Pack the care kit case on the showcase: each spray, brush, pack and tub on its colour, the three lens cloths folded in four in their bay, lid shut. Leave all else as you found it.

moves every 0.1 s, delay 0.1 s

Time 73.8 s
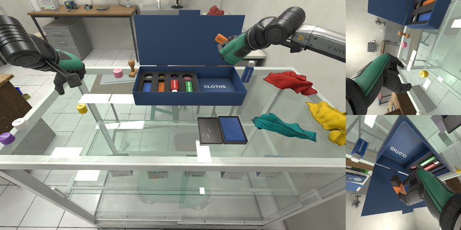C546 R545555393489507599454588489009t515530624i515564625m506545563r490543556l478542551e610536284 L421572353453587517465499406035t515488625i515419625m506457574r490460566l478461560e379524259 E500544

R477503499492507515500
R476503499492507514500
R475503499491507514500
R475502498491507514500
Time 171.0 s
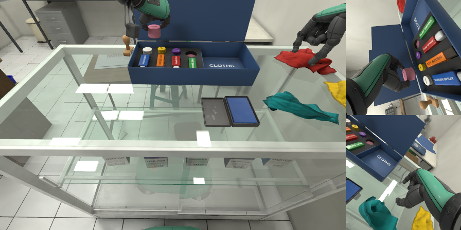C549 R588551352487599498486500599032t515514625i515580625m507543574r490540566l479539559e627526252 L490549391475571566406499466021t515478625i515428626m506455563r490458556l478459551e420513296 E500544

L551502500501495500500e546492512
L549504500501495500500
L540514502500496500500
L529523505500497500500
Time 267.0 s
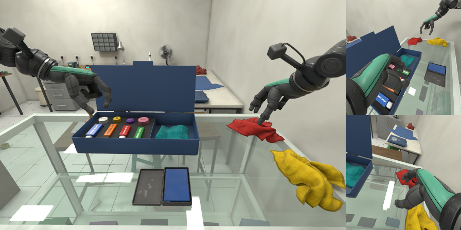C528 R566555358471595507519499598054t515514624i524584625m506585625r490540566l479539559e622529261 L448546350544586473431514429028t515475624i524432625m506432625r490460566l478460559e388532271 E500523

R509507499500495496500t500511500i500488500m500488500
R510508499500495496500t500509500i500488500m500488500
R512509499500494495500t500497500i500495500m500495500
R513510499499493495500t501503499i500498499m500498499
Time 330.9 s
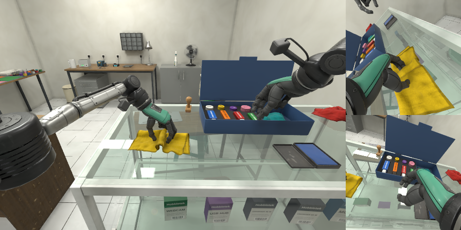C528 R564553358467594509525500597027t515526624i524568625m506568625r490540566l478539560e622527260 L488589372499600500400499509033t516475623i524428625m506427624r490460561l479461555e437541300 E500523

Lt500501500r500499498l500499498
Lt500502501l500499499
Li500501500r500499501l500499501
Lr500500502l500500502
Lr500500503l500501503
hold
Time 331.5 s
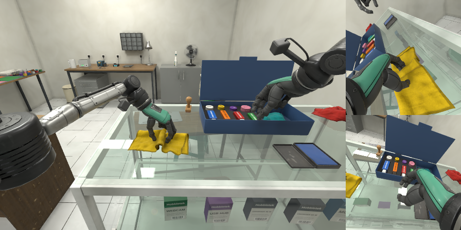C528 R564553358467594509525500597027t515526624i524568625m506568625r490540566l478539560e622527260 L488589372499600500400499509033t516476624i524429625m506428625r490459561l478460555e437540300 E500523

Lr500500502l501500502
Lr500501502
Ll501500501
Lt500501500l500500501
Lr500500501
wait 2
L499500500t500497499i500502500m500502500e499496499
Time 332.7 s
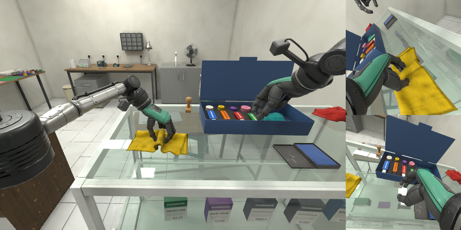C528 R564553358467594509525500597027t515526624i524568625m506568625r490540566l478539560e622527260 L488589372499600500400499509018t516467622i523434624m506433624r490459563l478460557e437540300 E500523

Lt499504502i501501501m500501501r500500504l500501503
Lt499505503i501500502m500502502
Lt499504502i501501501m500502501
Lt500499501i500504500m500504500
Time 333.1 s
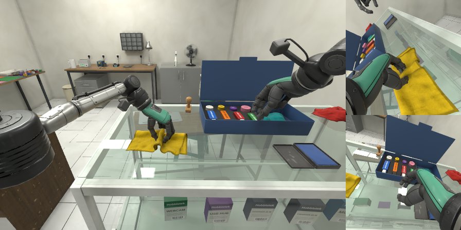C528 R564553358467594509525500597027t515526624i524568625m506568625r490540566l478539560e622527260 L488589372499600500400499509016t515468624i524437625m506437625r490460565l479461559e437540300 E500523

Lt500496500i500506500m500505500
Lt500496500m500505500
Lt500496500i500505500m500505500
Lt500496500i500506500m500505500
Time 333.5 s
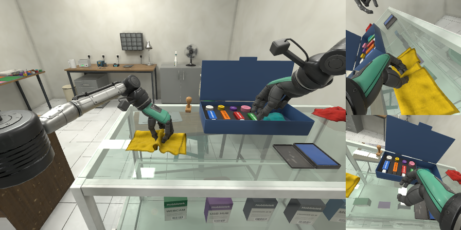C528 R564553358467594509525500597027t515526624i524568625m506568625r490540566l478539560e622527260 L488589372499600500400499509007t515465624i524443626m506442625r490460566l478461559e437540300 E500523

Lt500496500i500506500m500505500
Lt500495500i500506499m500505500
Lt500494500i500507499m500506500
Lm500507499
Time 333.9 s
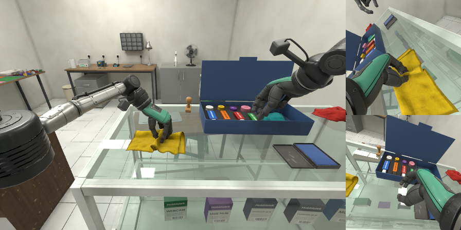C528 R564553358467594509525500597027t515526624i524568625m506568625r490540566l478539560e622527260 L488589372499600500400499509001t515463625i524448626m507446626r490460566l478461559e437539300 E500523

Lt501493498i498504499m499504498
Lt501485496i497506498m499507497r500500498l501499499
Lt502479493i497509497m499509495r500500497l501500497
L500501500t503478493i497510496m499510495l501500497
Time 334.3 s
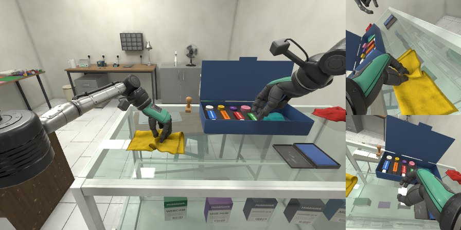C528 R564553358467594509525500597027t515526624i524568625m506568625r490540566l478539560e622527260 L488589372499600500400499509000t514463626i524450626m507448627r490460564l479461558e437539300 E500523

Lr500500497l501500497
Lr500500497
L500500500l500500498
L500498500r500500497l500500498
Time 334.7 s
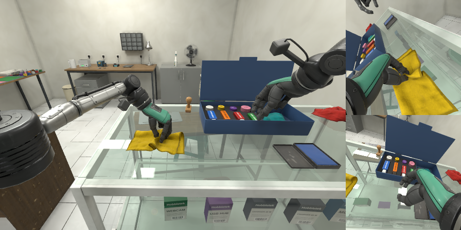C528 R564553358467594509525500597027t515526624i524568625m506568625r490540566l478539560e622527260 L488589372499600500400499509000t514463626i525449626m507448627r491460561l479461555e437539300 E500523

L500495500l500500498
L500492500r499500497l500499498
L500490499r499499498
L500487499500499500500l500499499
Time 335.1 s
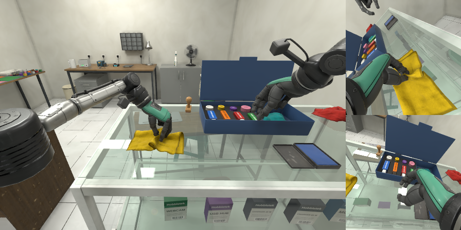C528 R564553358467594509525500597027t515526624i524568625m506568625r490540566l478539560e622527260 L488585372499600500400499509000t514462626i525449626m507448627r490460558l479460552e437538300 E500523

L500485499r500499499l500499499
L500483499r500499499
L500481499r500499499l500499499
L500478500500499499500r500499499
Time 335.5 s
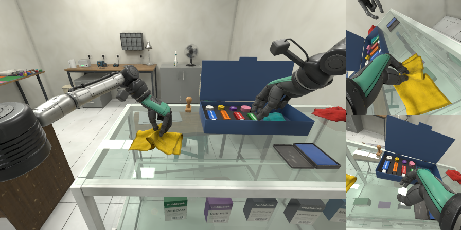C528 R564553358467594509525500597027t515526624i524568625m506568625r490540566l478539560e622527260 L488579372499600500400499508000t514462626i525449626m507448627r490459557l478459551e437535300 E500523

L500477499r500499499
L500477499r500499499
L500477499
L500478499500499500500
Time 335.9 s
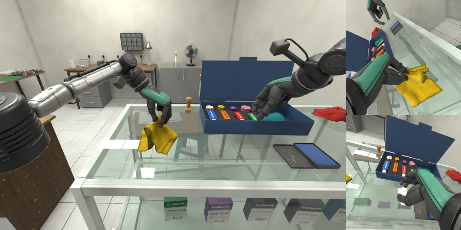C528 R564553358467594509525500597027t515526624i524568625m506568625r490540566l478539560e622527260 L488569372500600500400500507000t514462626i525449626m507448627r490458556l478458551e438531300 E500523

L500478499500499499500
L500477498500498497500
L500477498500498496500e493489496
Re500500500 L499477498501497495500
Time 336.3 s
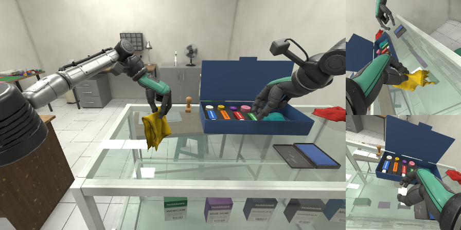C528 R564552357467594509525500597027t515526624i524568625m506568625r490540566l478539560e622526259 L489559371503600501400503505000t514462626i525449626m507448627r490457556l478458551e437526298 E500523

Re500498500 L499479497501497495500e486494497
L501476496501496494500e484496496
L500484496500496494500e485500496
L500483498501497494500
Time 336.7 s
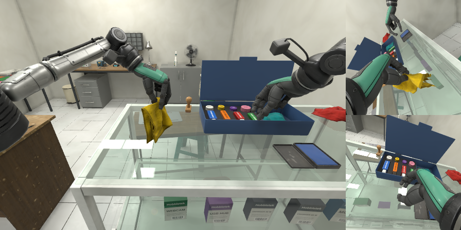C528 R564553358467594509525500597027t515526624i524568625m506568625r490540566l478539560e622526260 L489551370511599502401511499000t514462626i525449626m507448627r490457556l478458551e431525297 E500523

L500485498501497495500
L500487498500498495500
L500488498500498496500
L500491498501498497500
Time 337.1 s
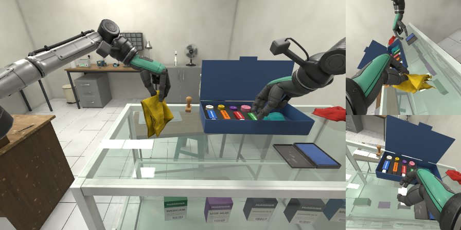C528 R564553358467594509525500597027t515526624i524568625m506568625r490540566l478539560e622526260 L489545370518598504402518496000t514462626i525449626m507448627r490457556l478458551e427524296 E500523

L500493498
L500494499500499498500
hold
L500499500
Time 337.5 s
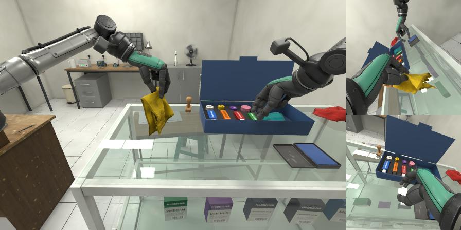C528 R564553358467594509525500597027t515526624i524568625m506568625r490540566l478539560e622526260 L489543369520598505402521494000t514462626i525449626m507448627r490457556l478458551e426524295 E500523

hold
hold
hold
hold
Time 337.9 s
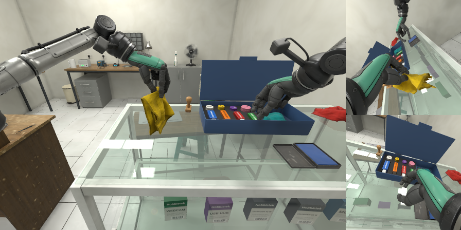C528 R564553358467594509525500597027t515526624i524568625m506568625r490540566l478539560e622526260 L489543369521598505402521494000t514462626i525449626m507448627r490457556l478458551e426524295 E500523

hold
hold
hold
hold
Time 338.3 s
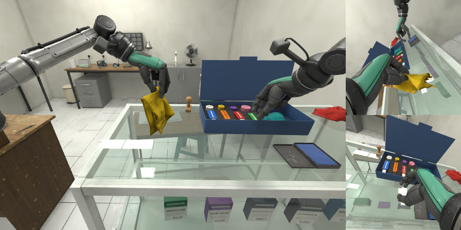C528 R564553358467594509525500597027t515526624i524568625m506568625r490540566l478539560e622526260 L489543369520598505402521494000t514462626i525449626m507448627r490457556l478458551e426524295 E500523

hold
hold
hold
hold
hold
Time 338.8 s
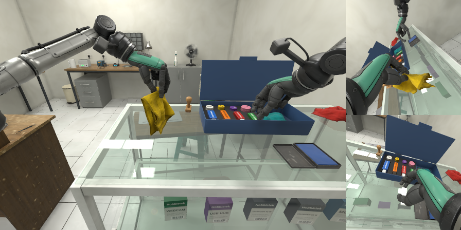C528 R564553358467594509525500597027t515526624i524568625m506568625r490540566l478539560e622526260 L489543369520598505402521494000t514462626i525449626m507448627r490457556l478458551e426524295 E500523

hold
B501497500
B502490500
B504482500
B506473500
B508465500
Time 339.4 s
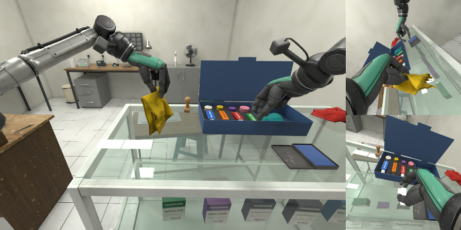C528 R564552358467594509525500597027t515526624i524568625m506568625r490540566l478539560e623526260 L489543369521598505402521494000t514462626i525449626m507448627r490457556l478458551e427524296 E500523

B509457500
B511451500
B512446500
B513441500
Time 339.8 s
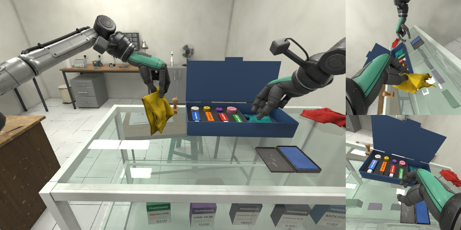C528 R564552358467594509525500597027t515526624i524568625m506568625r490540566l478539560e625526260 L489543369521598505402521494000t514462626i525449626m507448627r490457556l478458551e429524296 E500523

B514437499
B515433499
B515431500
B516430500
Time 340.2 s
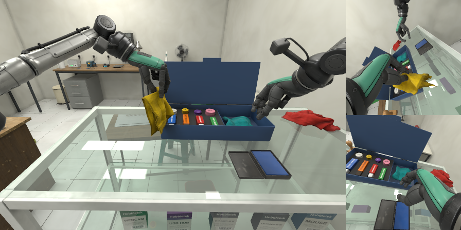C528 R564552358467594509525500597027t515526624i524568625m506568625r490540566l478539560e626526260 L489543369521598505402521494000t514462626i525449626m507448627r490457556l478458551e430524296 E500523

B516431500
B515432500
B514433500
B514436499
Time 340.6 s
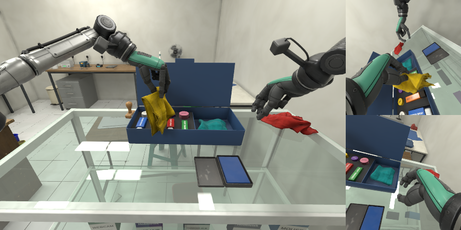C528 R564553357467594509525500597027t515526624i524568625m506568625r490540566l478539560e622526259 L489543369520598504402521494000t514462626i525449626m507448627r490457556l478458551e426524295 E500523

B514441499
B512446500
B511452500
B509458500
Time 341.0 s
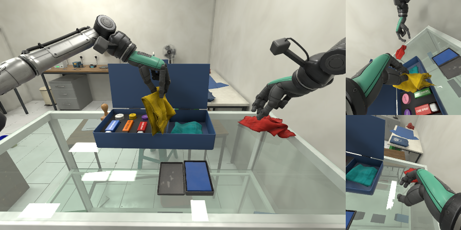C528 R564553357466594509525500597027t515526624i524568625m506568625r490540566l478539560e623526260 L489543369520598504402520494000t514462626i525449626m507448627r490457556l478458551e427524296 E500523

B508466500
B506474500
B504482500
B502490500
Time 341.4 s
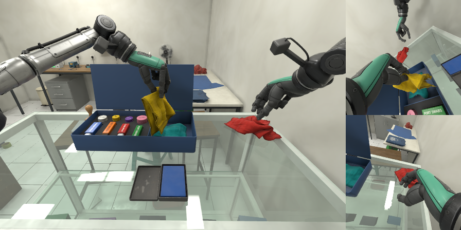C528 R564553357466594509525500597027t515526624i524568625m506568625r490540566l478539560e622526260 L489543369520598505402520494000t514462626i525449626m507448627r490457556l478458551e426524295 E500523

hold
hold
hold
hold
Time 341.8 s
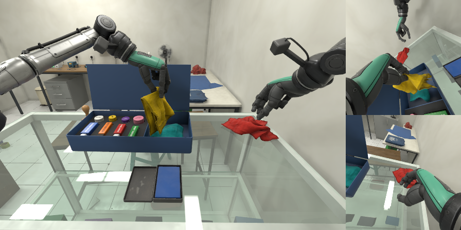C528 R564552358467594509525500597027t515526624i524568625m506568625r490540566l478539560e622526260 L489543369521598505402521494000t514462626i525449626m507448627r490457556l478458551e426524296 E500523

hold
hold
hold
hold
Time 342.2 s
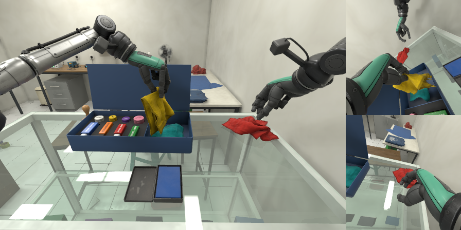C528 R564553357467594509525500597027t515526624i524568625m506568625r490540566l478539560e622526259 L489543369520598505402521494000t514462626i525449626m507448627r490457556l478458551e425524295 E500523

hold
hold
hold
hold
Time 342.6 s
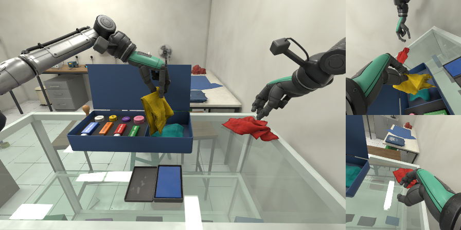C528 R564553358467594509525500597027t515526624i524568625m506568625r490540566l478539560e622526260 L489543369521598505402521494000t514462626i525449626m507448627r490457556l478458551e426524295 E500523

hold
hold
hold
hold
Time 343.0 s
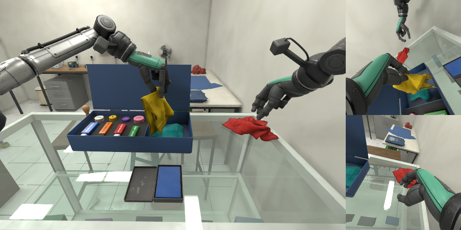C528 R564553358467594509525500597027t515526624i524568625m506568625r490540566l478539560e622526260 L489543369520598505402521494000t514462626i525449626m507448627r490457556l478458551e426524295 E500523

hold
hold
hold
L503500500
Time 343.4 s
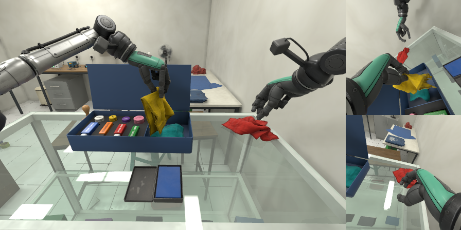C528 R564553358467594509525500597027t515526624i524568625m506568625r490540566l478539560e622526260 L489543369520598505402521494000t514462626i525449626m507448627r490457556l478458551e426524295 E500523

L506500501
L510500502500499500500
L512500502
L516500502501499499500
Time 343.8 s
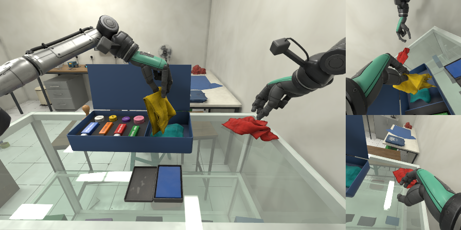C528 R564553358467594509525500597027t515526624i524568625m506568625r490540566l478539560e622526260 L492543370521598505402521494000t514462626i525449626m507448627r490457556l478458551e429524296 E500523

L519500503501498499500
L521500504
L522500504501498500500
L523500504501498499500
